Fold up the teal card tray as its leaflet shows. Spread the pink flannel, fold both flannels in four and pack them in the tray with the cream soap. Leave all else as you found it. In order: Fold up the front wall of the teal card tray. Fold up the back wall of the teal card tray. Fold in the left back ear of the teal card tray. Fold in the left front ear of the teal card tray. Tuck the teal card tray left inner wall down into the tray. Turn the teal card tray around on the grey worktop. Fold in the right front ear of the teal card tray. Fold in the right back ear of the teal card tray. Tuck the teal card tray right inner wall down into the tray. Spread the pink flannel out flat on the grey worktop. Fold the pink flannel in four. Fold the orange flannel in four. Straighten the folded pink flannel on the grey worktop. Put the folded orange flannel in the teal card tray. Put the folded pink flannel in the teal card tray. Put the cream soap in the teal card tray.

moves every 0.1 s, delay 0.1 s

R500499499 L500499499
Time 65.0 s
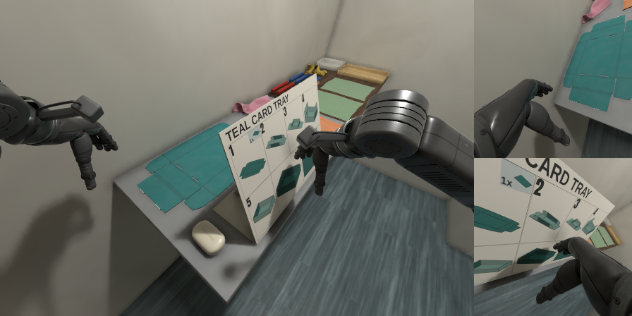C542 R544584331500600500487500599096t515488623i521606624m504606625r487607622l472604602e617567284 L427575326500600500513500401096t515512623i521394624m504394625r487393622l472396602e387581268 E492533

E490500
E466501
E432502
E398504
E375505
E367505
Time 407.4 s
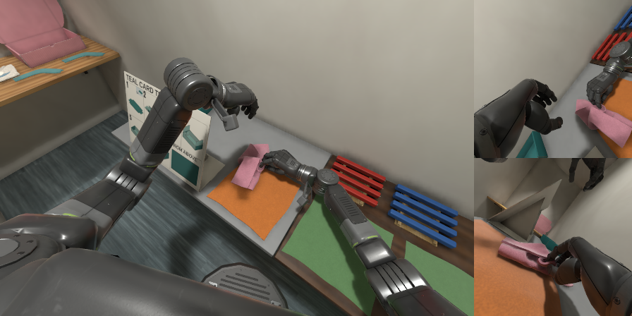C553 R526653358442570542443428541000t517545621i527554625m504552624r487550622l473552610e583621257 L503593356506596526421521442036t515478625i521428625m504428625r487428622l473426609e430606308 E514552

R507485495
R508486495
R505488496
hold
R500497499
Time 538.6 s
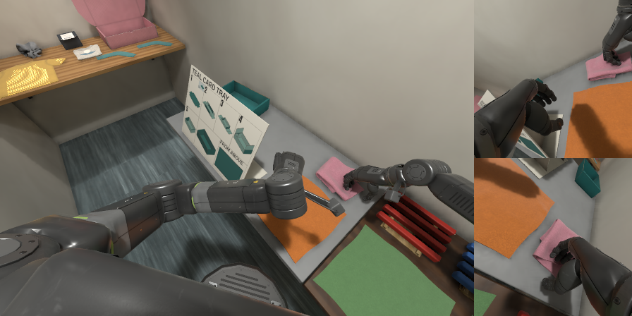C553 R605655330512599490439515578047t515516624i521577625m504577625r487578621l472580609e628579246 L537623327502596528462527411040t515481624i521426625m504425625r487425621l473424609e453613303 E514552

Rm500501500
R498499499
R498500498499501500500
R497500497499502500500
R496500497500503500500
R495500496500503499500
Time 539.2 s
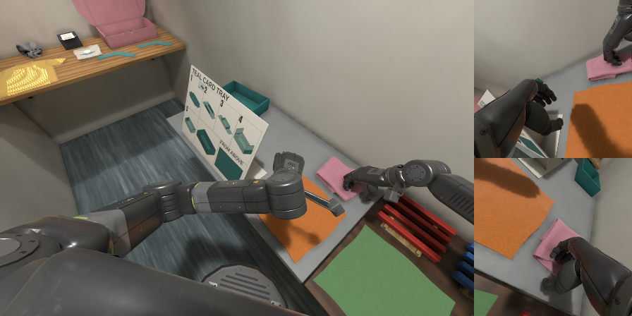C553 R605655330512599489441515579047t515516624i521578625m504578625r487578621l472580609e628579245 L537624327502596528462527411040t515481624i521426625m504425625r487425621l473424609e453613303 E514552

R494499494500504500500
R493499493500505500500i500501501
R494499493500505500500
R494500494500505500500
R493499493500505500500
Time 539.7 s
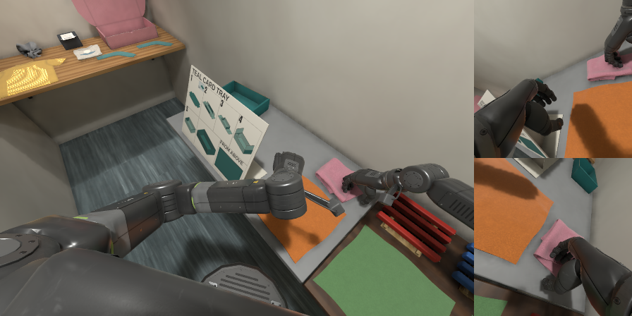C553 R602655327511599489447515583048t515515624i521578626m504578625r487578621l472580609e629578243 L537624327502596528462527411040t515481624i521426625m504425625r487425621l473424609e453613303 E514552

R493500493500505500500m501500500
R493499493500505499500i500499499
R494499494499505499500
R494499493499505500500
R494500494500504500500m500499500
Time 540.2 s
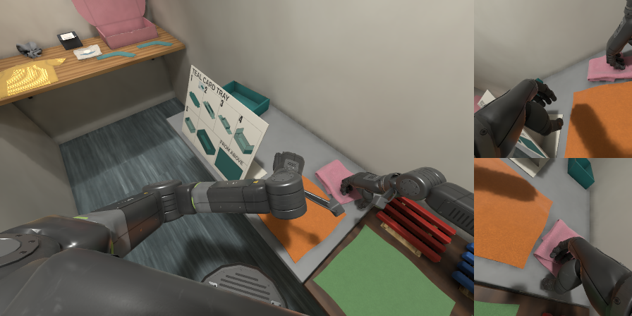C553 R599655324511599488455516588047t515515624i521578625m505578625r487578621l472580609e630578241 L537624327502596528462527411040t515481624i521426625m504425625r487425621l473424609e453613303 E514552

R495500495500504500500
R496499497m499499500
Ri501500500
hold
hold
R499494499501500501500m500500501
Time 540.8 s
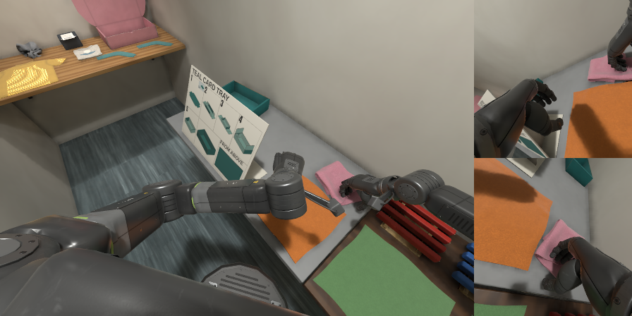C553 R598655323510599487458516590047t515515624i521578625m504577625r487578621l472580609e630578239 L537624327502596528462527411040t515481624i521426625m504425625r487425621l473424609e453613303 E514552

R500488500502499502500m500501501
R503481500503498503500
R506478502505497503500t500501500i499500500m500499499r500498500l500498500
R511478502507496505500m500499499r500499500l500499500
R518482503509494507500r500499500l500498500
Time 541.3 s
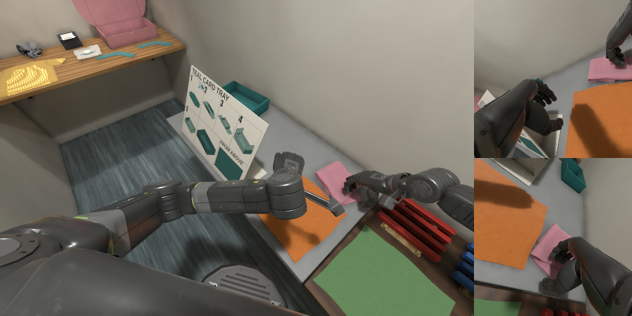C553 R600649323506600493455509589046t515516624i521578625m504577625r487577621l472579609e632575236 L537624327502596528462527411040t515481624i521426625m504425625r487425621l473424609e453613303 E514552

R528485505511493508500t501505500i500498500m500498500r500495500l500495500
R535487508512494508500t500501500m500499500r500499500l500499500
R534490508510495506500t500504499r500501500l500501500
R526494507507496504500t500499500
R514496504504497502500
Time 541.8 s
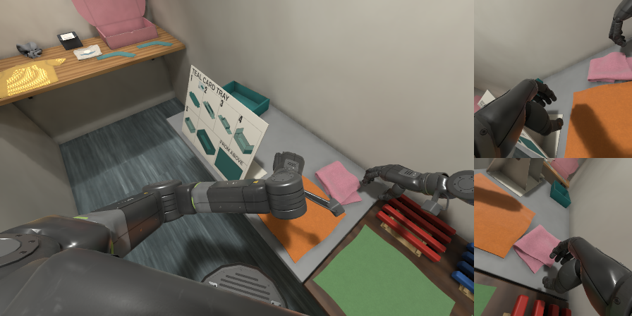C553 R613643327494599509447489584041t515519624i521576625m504576625r487576621l473578609e633573230 L537624327502596528462527411040t515481624i521426625m504425625r487425621l473424609e453613303 E514552

hold
hold
hold
hold
R495501505501497500500t500498500i500501500m500502500r500501500l500501500
R491503510503494499500t500497500i500503500m500503500r500502500l500503500
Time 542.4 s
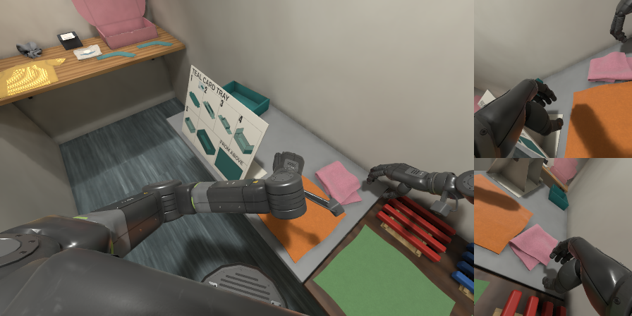C553 R616642328493599512446486583043t515518624i521576625m504576625r487577621l473578609e633574230 L537624327502596528462527411040t515481624i521426625m504425625r487425621l473424609e453613303 E514552

R486506517504490498500t500496500i500504500m500504500r500503500l500504500
R484508520506487497500t500498500m500502500l500502500
R483509520507485497500t500496500i500504500m500504500r500504500l500503500e491515524
R486509516506485497500t500498500i500502500m500502500r500502500
R491508510505488498500t500497500i500503500m500503500r500503500l500503500
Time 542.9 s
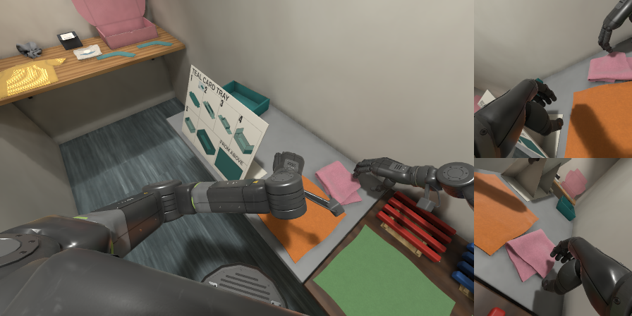C553 R609646336493598519430482569052t515513624i521581625m504581625r487581621l473583609e629580238 L537624327502596528462527411040t515481624i521426625m504425625r487425621l473424609e453613303 E514552

R494508505504492499500
R498509501
R498509500
R498509500
R498508501
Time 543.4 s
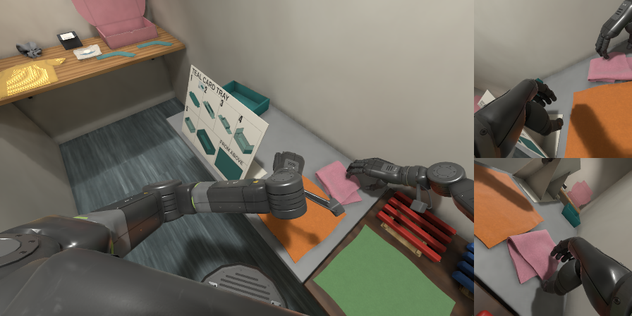C553 R608651339492597522423480561056t515511624i521583625m504583625r487583621l473585609e626585243 L537623327502596528462527411040t515481624i521426625m504425625r487425621l473424609e453613303 E514552

R498508500
R499508500
R499507499
R499505500
hold
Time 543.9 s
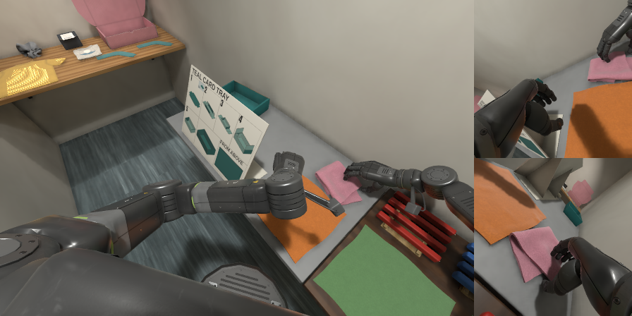C553 R607655339492597522424480561056t515511624i521583625m504583625r487583621l473585609e625587244 L537623327502596528462527411040t515481624i521426625m504425625r487425621l473424609e453613303 E514552

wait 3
R498499500t500503500i500497500m500497500r500497500l500498500
R497499501t501506500m500499500r500494500l500494500
R495498502t501517498i500491500m500496500
R495498503t500504500i500496500m500496500l500498500
R495498503t500503500i500495500m500495500r500495500l500496500
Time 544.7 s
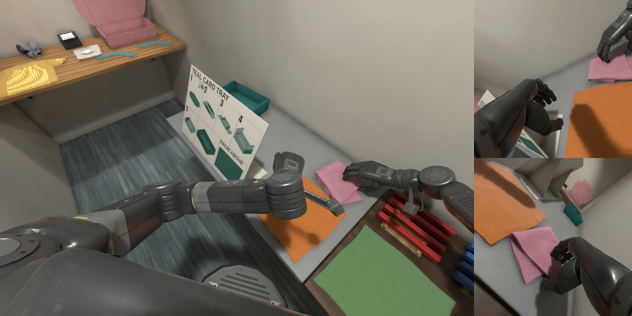C553 R607656340492597522424480561047t515518624i521580625m504581625r487578621l473580610e625588245 L537623327502596528462527411040t515481624i521426625m504425625r487425621l473424609e453613303 E514552

R496498502t499501501i500495500m500493500r500495500l500495500
R496498502t500502500m500495500r500495500l500492500
R496498502500499499500t500503500i500496500m500495500r500495500l500496500
Rt500503500i500496500m500495500l500496500
R498499501t501508499m500498500r500496500l500497500
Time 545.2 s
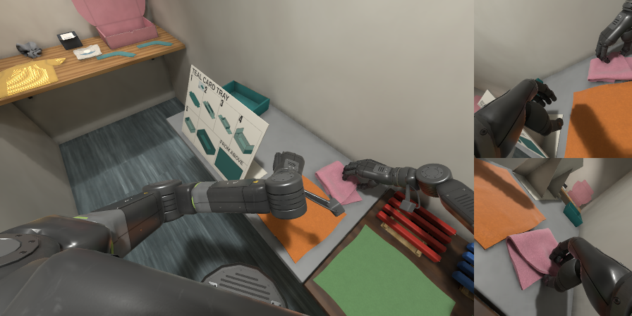C553 R605655341492597522423480561034t515523624i521572625m504572625r487572621l473573610e624588246 L537623327502596528462527411040t515481624i521426625m504425625r487425621l473424609e453613303 E514552

R498499500t502522494i500490498m500495499r500497500l500496500
Rt503531489i499484496m500492497r500496500l500496500
Rt501520493i500488497m500493498r500496500l500496500
Rt500504499i500494499r500496500l500496500
Rt500499501i500497500m500498500r500496500l500496500
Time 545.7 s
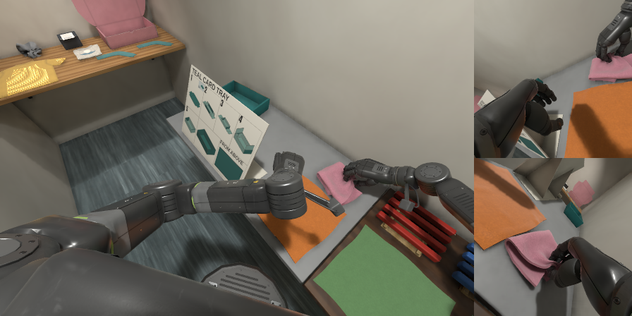C553 R605655341493597522423480561007t516543620i521564624m504565624r487566621l473568610e624588246 L537623327502596528462527411040t515481624i521426625m504425625r487425621l473424609e453613303 E514552

Rt499496502i500498500m500499501
Rt499495502r500497500l500498500
Rt499495502i500499500l500498500
Rr500498500
Rt500497501
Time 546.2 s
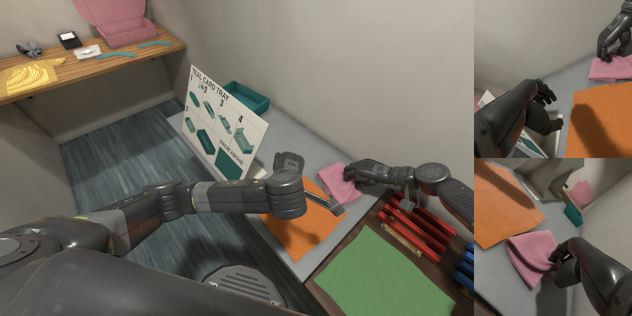C553 R605655341493597522423480561013t515536623i521564625m504564625r487561621l473563610e624588246 L537623327502596528462527411040t515481624i521426625m504425625r487425621l473424609e453613303 E514552

Rl500499500
hold
Rt500498500
Ri500500501
R497498501t500497501i500501501r500502500l500503500
R496496502i500500501l500502500
R495496503t501510498i500495499m500498500r500499500l500499500
R495496503t502523492i500488496m501494498
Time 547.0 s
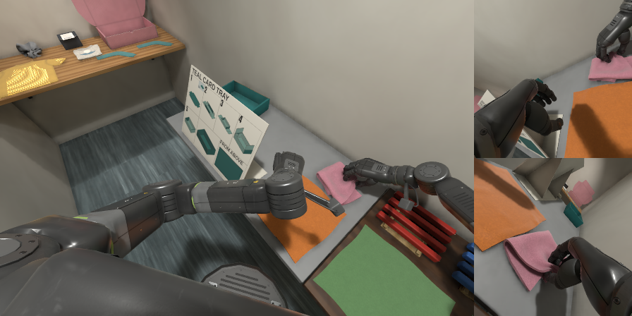C553 R604654342493597522423480561018t515531624i521564626m504564625r487561621l473564610e624588246 L537623327502596528462527411040t515481624i521426625m504425625r487425621l473424609e453613303 E514552

R495496503t504534485i499483493m501490497r500497500l500497500
R495496502i499485494r500498500l500498500
R496497502i499485494m500492497
R496497501m500492497r500498500l500498500
Rt503526487i500484494
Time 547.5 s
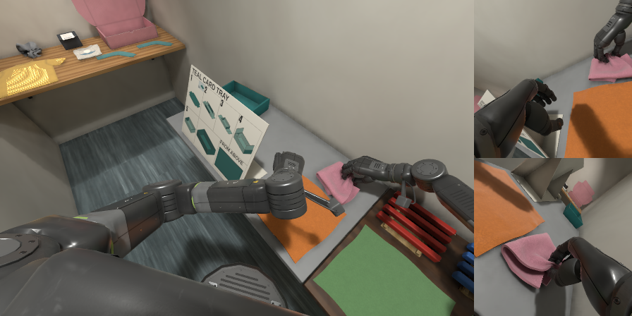C553 R602653343492597522423480561004t516541622i521560624m504561624r487558622l473560610e624587247 L537623327502596528462527411040t515481624i521426625m504425625r487425621l473424609e453613303 E514552

Rm500491497
Ri499483494r500499500l500499500
Rt503526486r500499500
Ri498482493m501490496r500498500l500499500
R499499500t504527486l500499500
hold
Rt504527486
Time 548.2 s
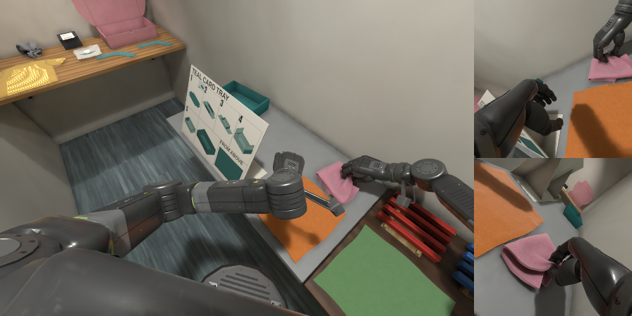C553 R602653343492597522423480561003t515541622i520560625m504560625r487555622l473557610e624587247 L537623327502596528462527411040t515481624i521426625m504425625r487425621l473424609e453613303 E514552

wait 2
R499497498500501500500
R499495498499502500500
R499492496499503500500
R499490496499503500500
R499489495499503499500i500482493
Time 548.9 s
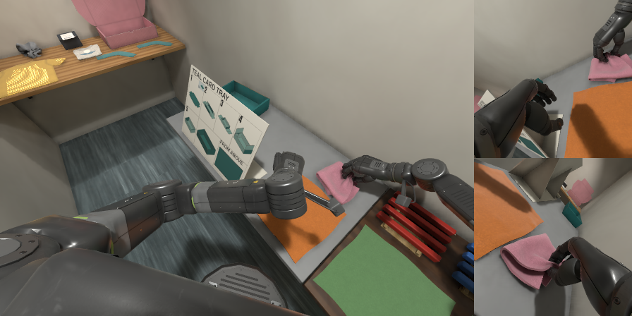C553 R602652343493597521424481562003t515541622i520560625m504560625r487555622l473557610e624586246 L537623327502596528462527411040t515481624i521426625m504425625r487425621l473424609e453613303 E514552

R499489496498503499500
R499491497498503500500
R500493497499503500500l500499500
hold
R499497499
